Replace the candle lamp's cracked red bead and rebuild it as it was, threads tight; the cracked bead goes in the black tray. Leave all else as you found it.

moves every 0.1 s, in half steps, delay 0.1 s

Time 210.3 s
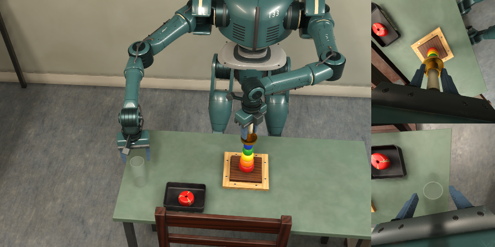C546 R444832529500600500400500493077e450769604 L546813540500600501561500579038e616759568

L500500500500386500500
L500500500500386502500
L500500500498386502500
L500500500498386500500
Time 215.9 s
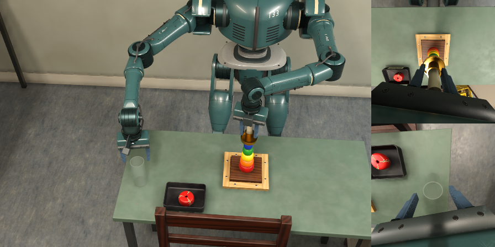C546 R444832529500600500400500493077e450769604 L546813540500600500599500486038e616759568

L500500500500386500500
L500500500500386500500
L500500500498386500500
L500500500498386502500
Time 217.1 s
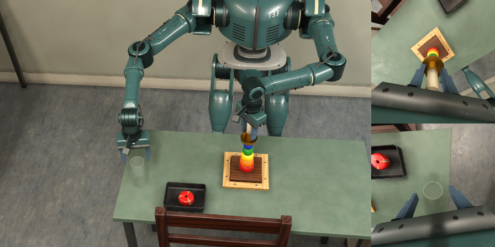C546 R444831529500600500400500493077e450769604 L546813540499600499436500577038e616759568

L500500500500388500500
L500500500498386500500
L500500500500386500500
L500500500500386500500
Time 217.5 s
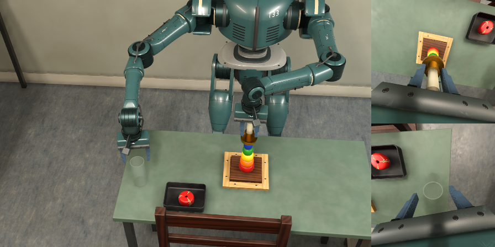C546 R444831529500600500400500493077e450769604 L546813540500600499400500493038e616759568

L500500500500386500500
L500500500498386500500
L500500500498386502500
L500500500498394502500
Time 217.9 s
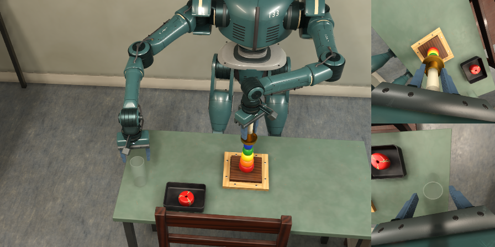C546 R444832529500600500400500493077e450769604 L546813540501600500438500422038e616759568

L500500500500432500500
L500500500500474500500
hold
hold
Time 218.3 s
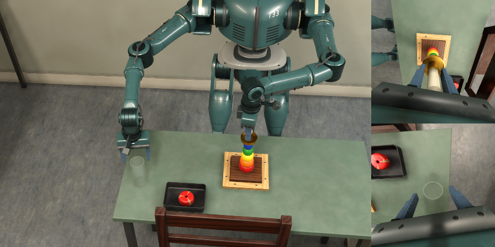C546 R444832529500600500400500493077e450769604 L546813540500600500474500403038e616760568

L500500500502548500484
L500500500502594498500
L500500500500612498500
L500500500500612500500
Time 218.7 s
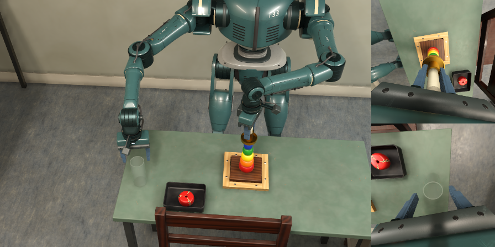C546 R444831529500600500400500493077e450769604 L547813540500600500444500417029e616760568

L500500500500614500500
L500500500500616500500
L500500500500614500490
L498500498502614498500
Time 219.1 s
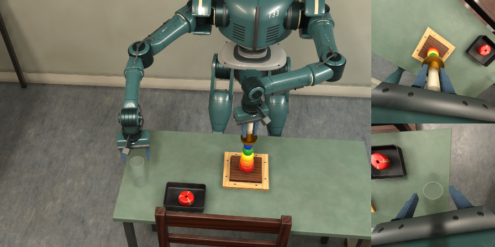C546 R444831529500600500400500493077e450769604 L547813540500600499400500496029e616759568

L498500498502614498500
L498500500500614500500
L500500500500614500500
L498500500500616500500
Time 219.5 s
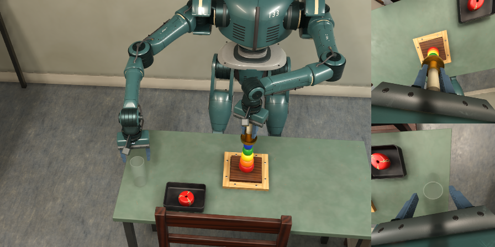C546 R444831529500600500400500493077e450769604 L547813540500600500430500571029e616759568

L498500500500614500500
L498500500500614500500
L498500500500614500500
L498500500500614500500
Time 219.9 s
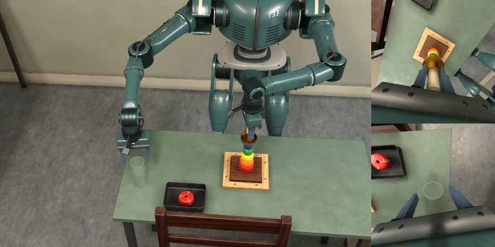C546 R444831529500600500400500493077e450769604 L547813540499600500496500600029e616759568

L498500500500614498500
L498500500500614498500
L498500502500614498500
L498500502502614498500
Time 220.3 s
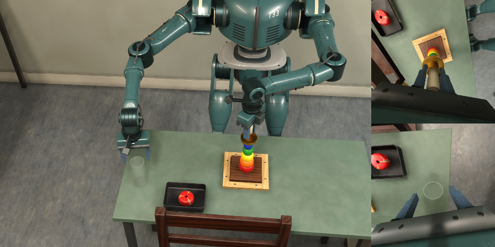C546 R444831529500600500400500493077e450769604 L547813540499600500578500563029e616759568

L498500502502616498500
L498500502502614498500
L498500502502614498500
L500500502502616498500
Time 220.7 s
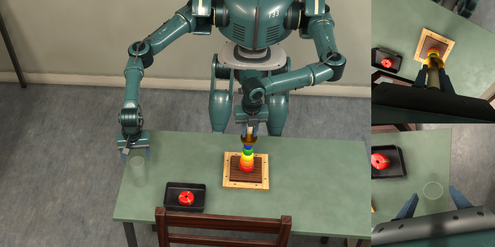C546 R444832529500600500400500493077e450769604 L547813539499600500600501495029e616759568

L500500502500616498500
L500500502500606498500
L500500502500568498500
L500500502500526498500
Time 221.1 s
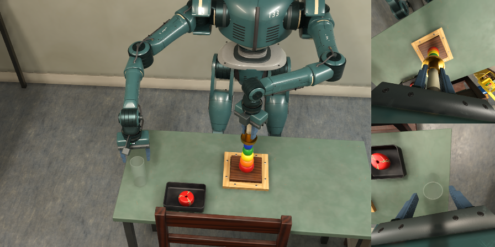C546 R444832529500600500400500493077e450769604 L547813540499600500564501424028e616759568

hold
hold
L500500502500454498510
L500500502500406498500
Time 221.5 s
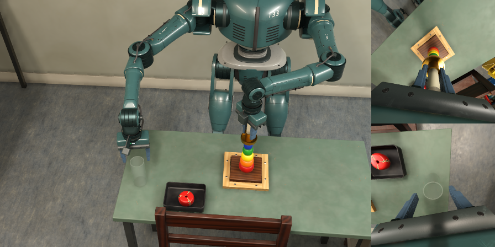C546 R444832529500600500400500493077e450769604 L547813540500600500558501418028e616759568

L500500502500386498500
L500500498498386500500
L500500498498384500500
L500500500500386500500
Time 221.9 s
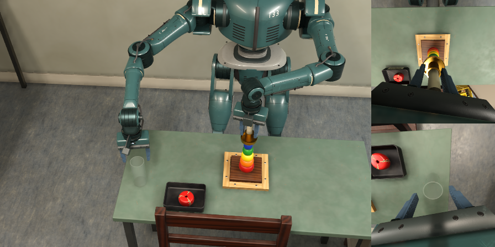C546 R444832529500600500400500493077e450769604 L546813540500600500599500486038e616759568

L500500500500386500500
L500500500500386502500
L500500500498386502500
L502500500498386500500
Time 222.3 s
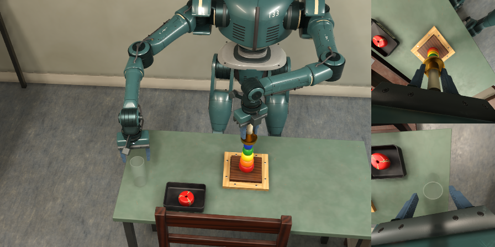C546 R444832529500600500400500493077e450769604 L546813540500600501583500556038e616759568

L500500500500386500500
L500500500500386500500
L500500500500386500500
L500500500498386500500
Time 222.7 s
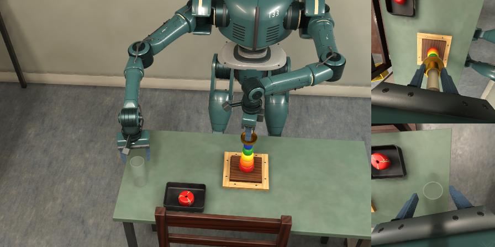C546 R444832529500600500400500493077e450769604 L546813540500600500503500600038e616759568

L500500500498386502500
L500500500498386502500
L500500500500386500500
L500500500500386500500
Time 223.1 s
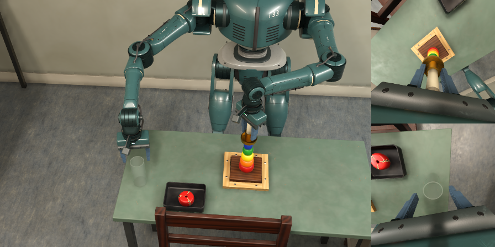C546 R444831529500600500400500493077e450769604 L547813540499600499428500569038e616760568

L500500500500386500500e498494498
L500500500500386502500
L500500500498388500500
L500502500498386500500
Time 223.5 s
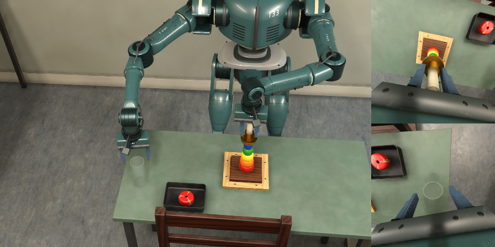C546 R444831529500600500400500493077e450769604 L546813540500600500400500494038e616759568

L500500500500386500500
L500500500500386502500
L500500500500386500500
L500500500500394500500
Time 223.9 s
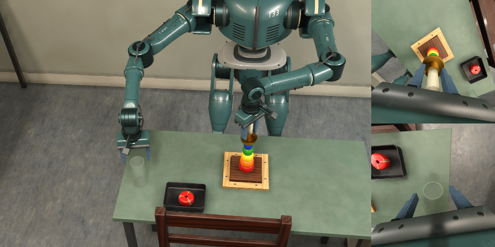C546 R444832529500600500400500493077e450769604 L546813540500600500438500422038e616759568

L500500500500432500500
hold
L500500500500496500500
hold
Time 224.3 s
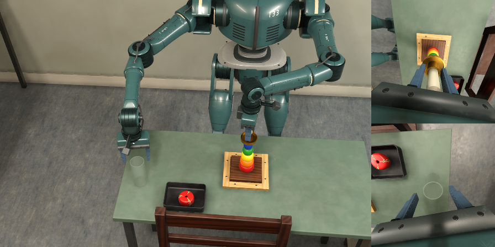C546 R444831529500600500400500493077e450769604 L546813540501600500474500403038e616759568

L500500500500508500484
L500500500500546500500
L500500500500588500500
L500500500500610500500
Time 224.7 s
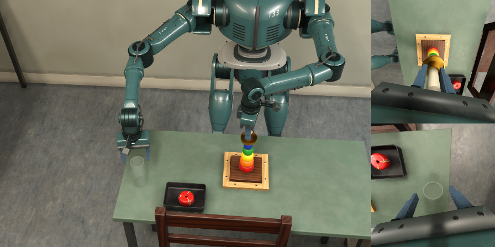C546 R444831529500600500400500493077e450769604 L546813540500600500453500412029e616759568

L500500500500614500500
L500500498500614500491
L500500498500614498500
L500500498500616498500
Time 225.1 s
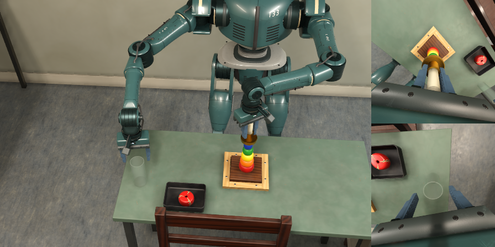C546 R444831529500600500400500493077e450769604 L547814540500600500406500465029e616759568

L500500498500614498500
L498500498500614498500
L498500498500614498500
L498500498500614498500
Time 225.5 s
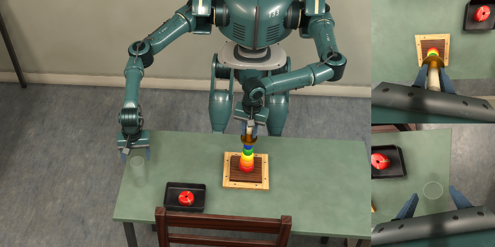C546 R444831529500600500400500493077e450769604 L547814540499600500417499555028e617759568

L498500498500614498500
L498500500500614498500
L498500500500614498500
L498500500500614498500
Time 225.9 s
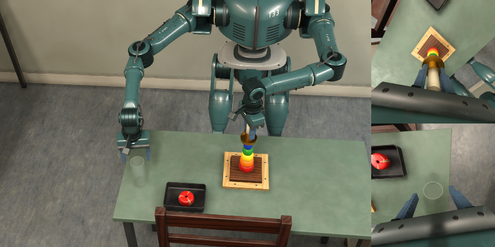C546 R444831529500600500400500493077e450769604 L547814540499600500475500597028e617759568

L498500500500616498500
L498500500500614498500
L498500502500614498500
L498500502500614498500
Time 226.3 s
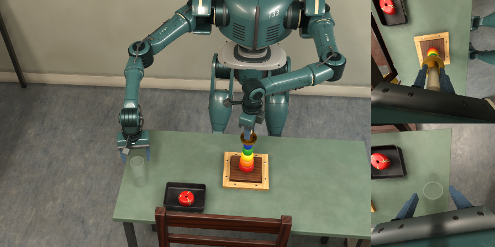C546 R444831529500600500400500493077e450769604 L547814540499600501563500578029e616759568

L498500502500616500500
L500500502500614500500
L500500502500614498500
L498500502500614498500
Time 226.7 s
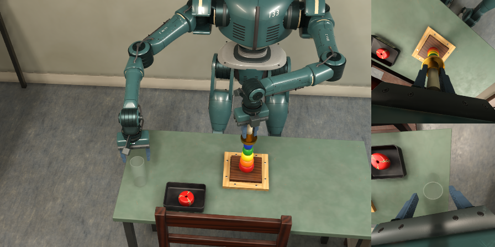C546 R444832529500600500400500493077e450769604 L547814539499600501599501516028e616759568

L498500502500614498500
L498500502500614498500
L500500502500606498500
L500500502500568498500
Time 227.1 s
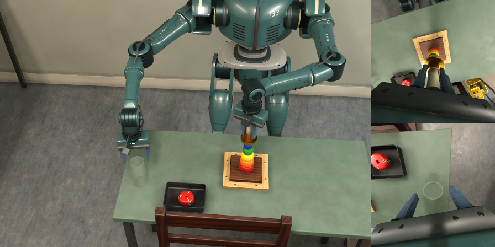C546 R444832529500600500400500493077e450769604 L546814539500600501578501437028e616759568

L500500502500526498500
hold
hold
L500500502498454498510
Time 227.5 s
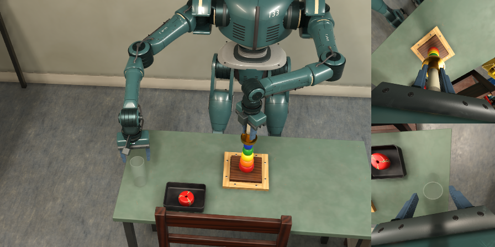C546 R444832529500600500400500493077e450769604 L546814540500600501555501417028e616759568

L500500502498408498500
L500500500500386500500
L500500498500386500500
L502500500500386500500
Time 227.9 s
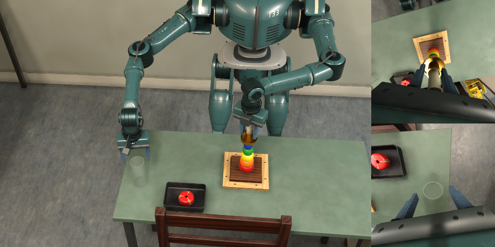C546 R444831529500600500400500493077e450769604 L546814540500600501594500466038e616759568

L500500500498386500500
L500498500498386500500
L500500500500384500500
L500500500500386502500
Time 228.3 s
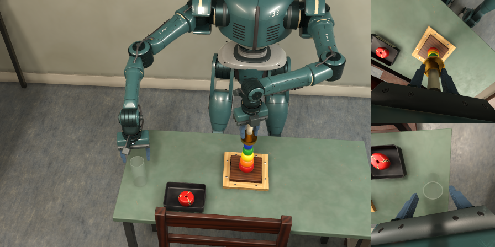C546 R444831529500600500400500493077e450769604 L546814540500600500588500547038e616759568

L500500500500386502500
L500500500498386500500
L500500500500386500500
L500500500500388500500
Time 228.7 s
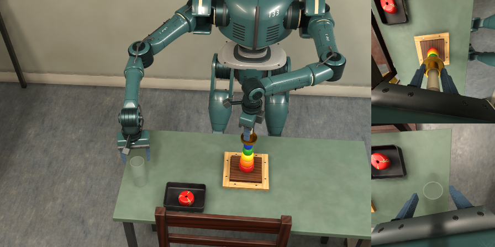C546 R444831529500600500400500493077e450769604 L546814540500600500534500594038e616759568

L502500500500386500500
L500500500498386500500
L500500500498386500500
L500500500498386500500
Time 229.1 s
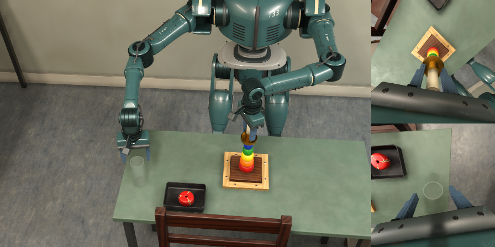C546 R444831529500600500400500493077e450769604 L546814540500600500444500583038e616759568

L500500500500386502500
L500500500500386502500
L500500500500386500500
L500500500500386500500
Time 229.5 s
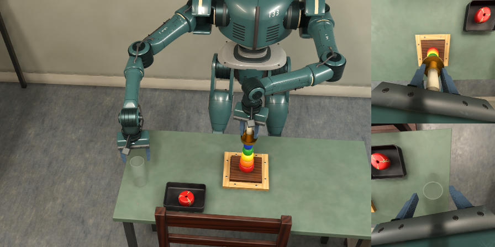C546 R444831529500600500400500493077e450769604 L547814540500600500401500514038e616759568

L500500500498386500500
L500500500498386500500
L500500500500386500500
L500500500500386500500
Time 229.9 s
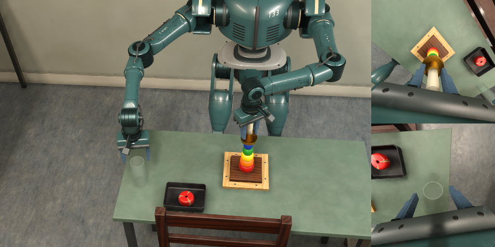C546 R444831529500600500400500493077e450769604 L546814540500600499417500445038e616760568

L500500500500394500500e500496498
L500500500500432502500
hold
L500500500500496500500
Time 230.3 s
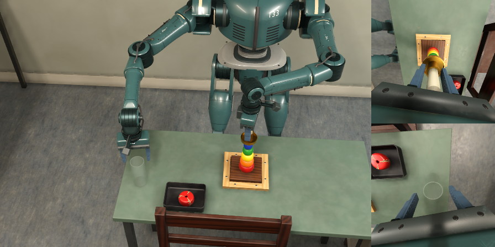C546 R444832529500600500400500493077e450769604 L546814540500600500474500403038e616759568

hold
hold
L502500500500546500482
L500500500500590500500
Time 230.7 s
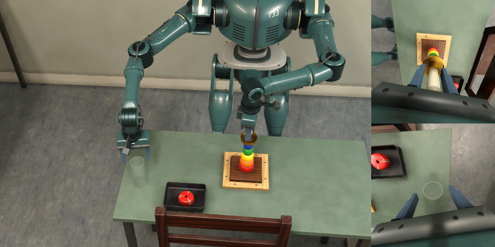C546 R444831529500600500400500493077e450769604 L546814540500600500474500403038e616759568

L500500500500608500500
L500500500500608498500
L500500500500610498500
L500500500500610500500
